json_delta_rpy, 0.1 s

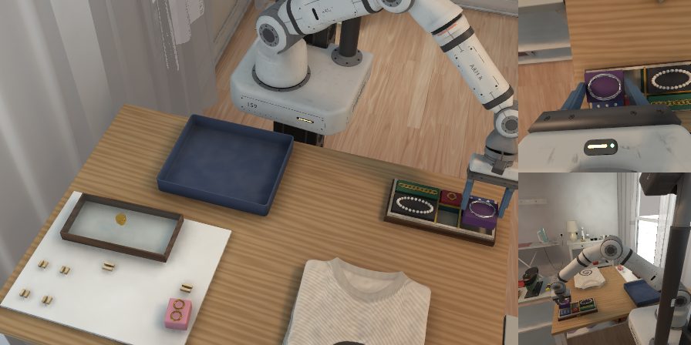R 335 605 82, 38 3 -93, 9 -100 0, 72. Base. Camera 1380 476 1248, -61 -25 -75, -38 92 0

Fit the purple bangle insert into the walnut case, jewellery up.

{"arm": {"position": {"x": -0.4, "y": -0.1, "z": -2.2}, "rotation": {"roll": 0.1, "pitch": 0.3, "yaw": 0.0}, "grip": 0.60}}
